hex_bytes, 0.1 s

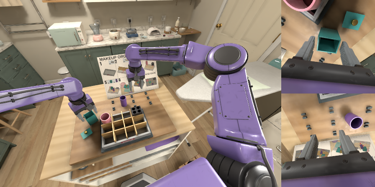R -28 420 466, 0 100 0, -96 0 -29, 55. L -291 493 317, 0 100 0, -72 0 -69, 66. Base. Camera 586, 0 71 70, 100 0 0

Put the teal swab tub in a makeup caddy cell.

800800800800800800699800800800800800800B8B800800800
